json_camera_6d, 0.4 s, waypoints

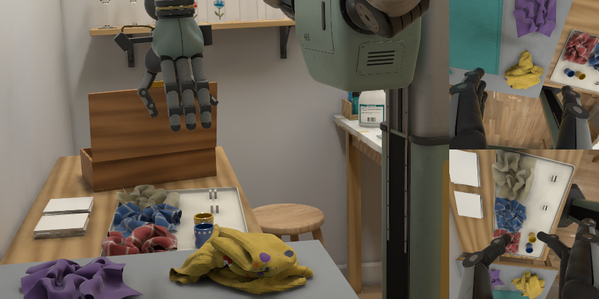R -128 -91 1600, 4 98 22, 95 -10 30, 44, tips 0 -32 145, 23 95 136, 0 30 147, -23 103 129. L -66 -59 1114, 6 97 22, -22 -20 95, 126, tips 0 76 145, 23 -74 147, 0 -74 147, -23 -74 147. Base. Camera 511, -5 -98 -22
{"right": {"position": [-0.128, -0.091, 1.600], "rotation": [-0.311, -0.196, 0.930, 0.950, -0.100, 0.296], "gripper": 0.044, "thumb": [0.000, -0.032, 0.145], "index": [0.023, 0.095, 0.136], "middle": [0.000, 0.030, 0.147], "ring": [-0.023, 0.103, 0.129]}, "left": {"position": [-0.066, -0.059, 1.114], "rotation": [-0.974, 0.102, -0.203, -0.220, -0.199, 0.955], "gripper": 0.126, "thumb": [0.000, 0.076, 0.145], "index": [0.023, -0.074, 0.147], "middle": [0.000, -0.074, 0.147], "ring": [-0.023, -0.074, 0.147]}, "base": [0.000, 0.000, 0.000]}

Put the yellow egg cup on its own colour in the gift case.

{"right": {"position": [-0.064, 0.011, 1.508], "rotation": [-0.656, -0.134, 0.743, 0.753, -0.168, 0.636], "gripper": 0.045, "thumb": [0.000, -0.032, 0.145], "index": [0.023, 0.099, 0.132], "middle": [0.000, 0.030, 0.147], "ring": [-0.023, 0.103, 0.129]}, "left": {"position": [-0.066, -0.059, 1.113], "rotation": [-0.974, 0.102, -0.203, -0.220, -0.200, 0.955], "gripper": 0.126, "thumb": [0.000, 0.076, 0.145], "index": [0.023, -0.074, 0.147], "middle": [0.000, -0.074, 0.147], "ring": [-0.023, -0.074, 0.147]}, "base": [0.000, 0.000, 0.000]}
